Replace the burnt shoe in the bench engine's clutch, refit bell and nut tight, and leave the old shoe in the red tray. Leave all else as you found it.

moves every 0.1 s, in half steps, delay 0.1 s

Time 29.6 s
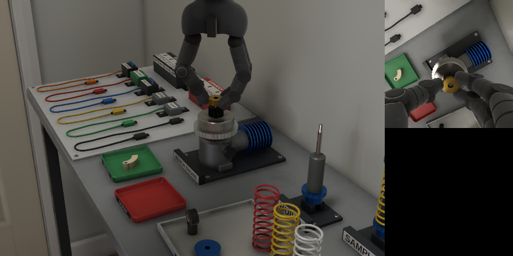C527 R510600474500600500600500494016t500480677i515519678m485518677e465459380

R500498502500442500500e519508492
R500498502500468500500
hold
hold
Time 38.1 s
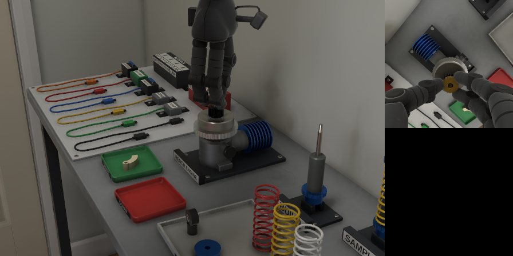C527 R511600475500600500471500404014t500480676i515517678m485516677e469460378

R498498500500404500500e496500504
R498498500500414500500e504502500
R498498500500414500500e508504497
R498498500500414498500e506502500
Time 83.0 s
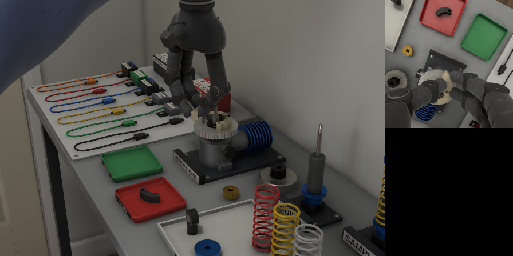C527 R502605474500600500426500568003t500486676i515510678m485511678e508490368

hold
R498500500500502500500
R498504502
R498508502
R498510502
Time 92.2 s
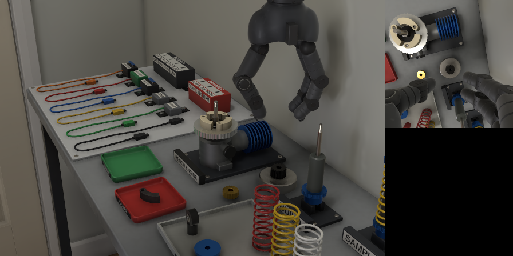C527 R536599457500600500598500520043t500467676i515532678m485532678e467458376

R502560498e571538484
R498554502500498498500e556534494
R496540502e530522504
R496518500e513512507
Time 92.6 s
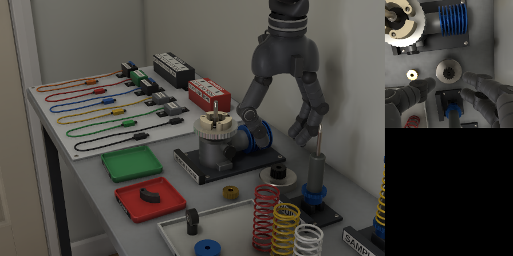C527 R537612456500600500596500528043t500467676i515532678m485532678e479465372

Re506506506
hold
hold
R498514502t500504500i500495500m500496500
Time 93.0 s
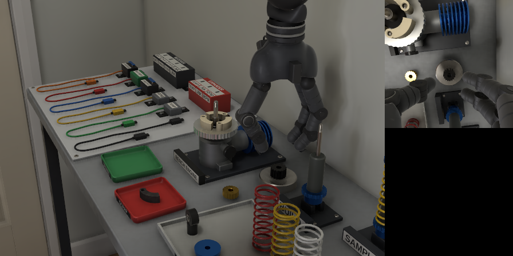C527 R537613456501600500596499528043t500467676i515532678m485532678e480465373

R498528502t500505500i500494500m500495500
R498540500m500495500
R498542500m500498500
R498540500500500500500t500505499i500495499m500496499
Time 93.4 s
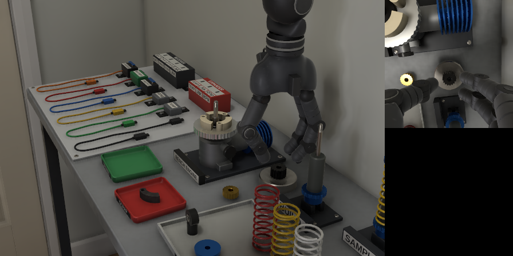C527 R537620456501600500596499528033t500471676i515527678m485527678e483468375

R498532502t500502500i500498500m500498500
R498518502t500506499i500495499m500495499
Rt500499500i500502500m500501500
Ri500502500
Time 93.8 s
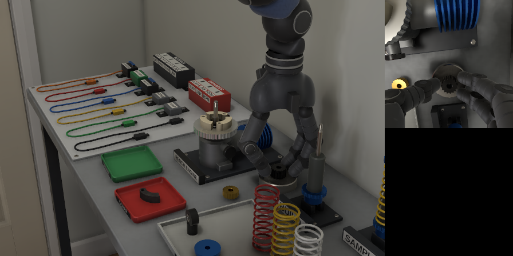C527 R537626456500600500596500528025t500476676i515523678m485524678e486471377

Rt500497501
Rt500503500i500496500m500496500
Rt500504500
Rt500504500i500495500
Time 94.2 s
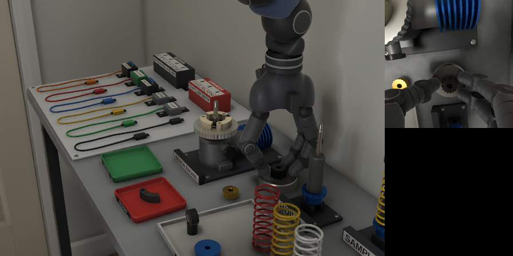C527 R537626456500600500596500528026t500475676i515523678m485524678e486471377

Rt500504500i500495500m500496500
Rt500504500i500495500m500496500
Rt500499500i500495500m500496500
Ri500501500m500499500
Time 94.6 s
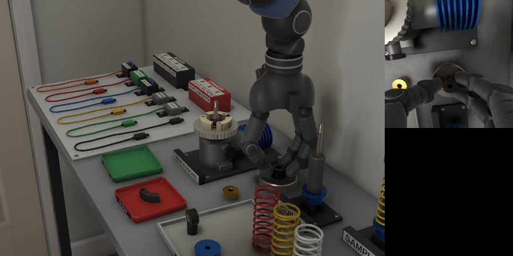C527 R537626456500600500596500528018t500479677i515518678m485519678e486471377

Rt500508497i500495498m500496498
Rt500517494i500489495m500490496
Rt500522491i500484493m500485494
Rt500514495i500489496m500489496
Rt500512495
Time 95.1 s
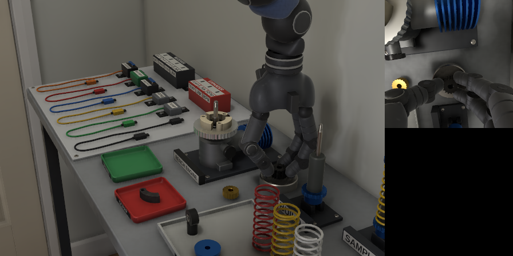C527 R537626456500600500596500528014t500481676i515516677m485518677e486471377

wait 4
R498496500
hold
R498496500
hold
hold
R498480500
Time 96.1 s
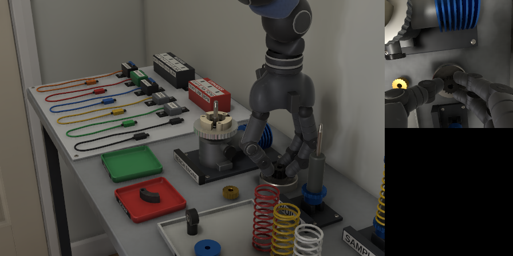C527 R537626456500600500596500528014t500481676i515516677m485518677e486471377

R498458500
R498430500
R498408500t500513495m500488496
R496398500t500515494i500488496m500487495
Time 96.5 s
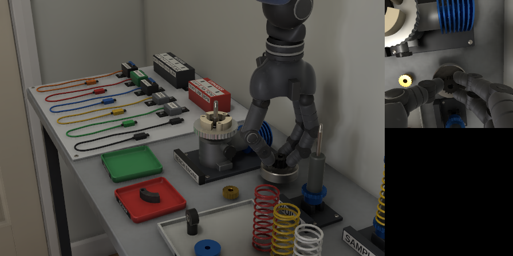C527 R537618456501600500596499528014t500481676i515516677m485518677e483468374

R494394504500502502500t500517493i500487495m500485494
R481402514500506502500t500518492i500486494m500484494
R466414525498510500500
R439438543498518500500
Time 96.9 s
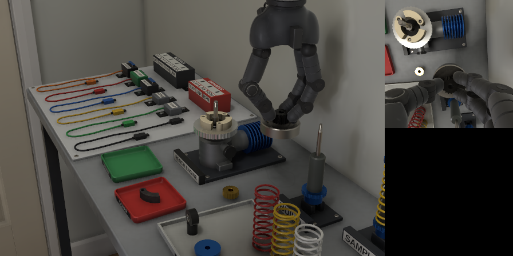C527 R536597457500600501597500526014t500481676i515516677m485518677e474460368

R416464559500526502500
R409486563500528502500e486498521
R414496559500526500500e488502527
R433508545500520500500e500508522
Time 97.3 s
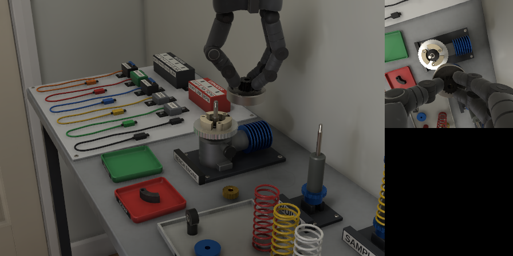C527 R520588468500600500600500510013t500481676i515516677m485518677e468457370

R456518529500514502500
R479528514
R492530505
R496520500500500500500
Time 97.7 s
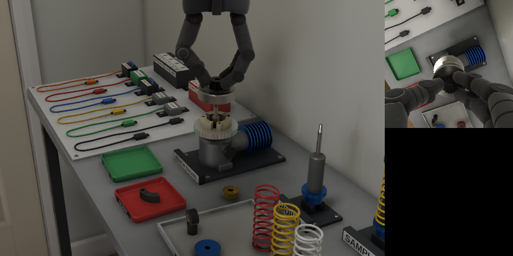C527 R510592475500600500600500499013t500481676i515516677m485518677e468458374

hold
hold
hold
R500498500
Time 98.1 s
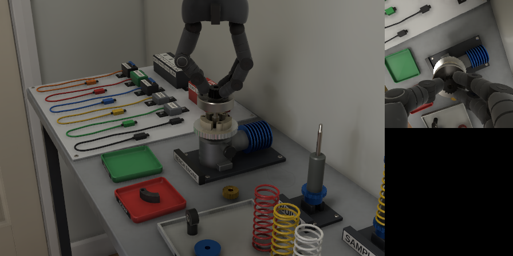C527 R510595475500600500600500498013t500481676i515516677m485518677e469459375

R500502500
R498506502
R496508502
R496510502
